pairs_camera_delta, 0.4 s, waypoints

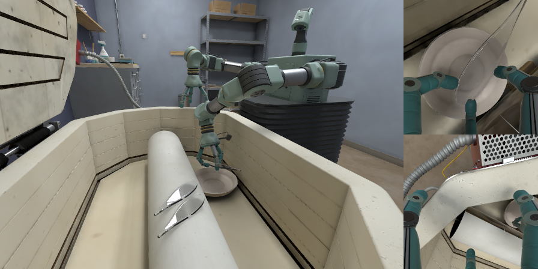R -46 -169 1038, -1 94 33, 26 32 -91, 142, tips 0 -82 147, 71 41 147, -71 41 147. L 52 140 837, 17 98 -7, 22 -10 -97, 52, tips 0 49 146, 24 -15 132, -22 -12 132. Camera 555, 1 -94 -33

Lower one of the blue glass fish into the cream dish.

R: position x=+0 y=+0 z=+0 rotation rx=+0.1 ry=+0.0 rz=+0.0 | L: position x=-1 y=+17 z=+5 rotation rx=-0.2 ry=-1.2 rz=+1.9 grip=-15 thumb thumb_x=+1 thumb_y=-2 thumb_z=-1 index index_x=-15 index_y=+4 index_z=-7 middle middle_x=+13 middle_y=-1 middle_z=-5
